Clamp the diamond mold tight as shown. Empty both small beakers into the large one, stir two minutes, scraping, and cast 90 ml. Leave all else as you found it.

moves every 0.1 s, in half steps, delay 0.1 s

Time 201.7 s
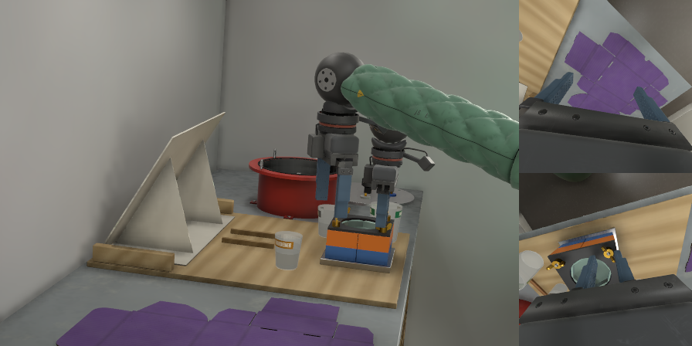C511 R572608694500600499479499402032e592551818 L537580607500600500518500402110e637553535

R521496481
R524502479
R511510489500502500468
R503510497500502500500
R501504501
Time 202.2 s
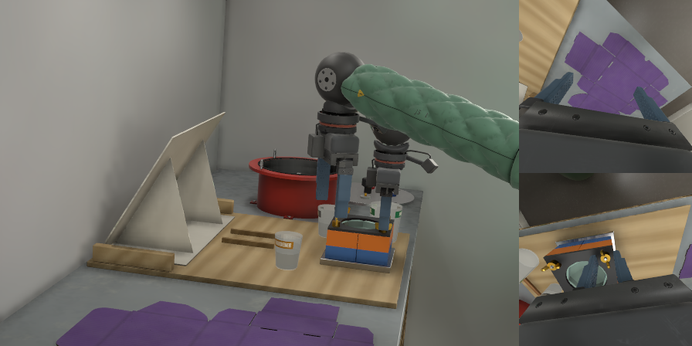C511 R574610691500600499483499401019e591552817 L537580607500600500518500402110e637553535

hold
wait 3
R501500501500542500500e500490494
R501500501501586501500
R501500501501610501500e504476490
R501500501500612500500
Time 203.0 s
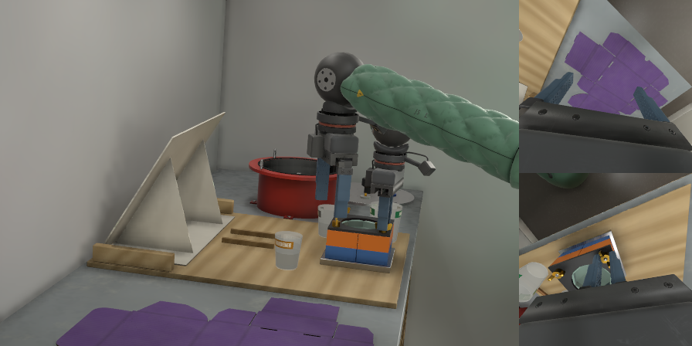C511 R574610691500600500456500410016e591549816 L537580607500600500518500402110e637552535

R501500501500612500500e504476490
R501500501500612500500
R500500500500612500500e506470486
R500500500500612500500
R501500501500610500500e506472486
